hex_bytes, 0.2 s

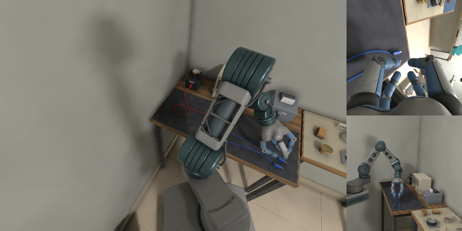R 465 625 286, 52 71 -48, -12 -50 -86, 32, tips 0 -26 158, 26 0 158, 0 25 158, -26 0 158. Base. Camera 1513, 0 79 61, 100 0 0

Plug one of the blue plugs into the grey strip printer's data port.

82082B84B7CC7F983DCD7800800800800800800800800800800800800800800800
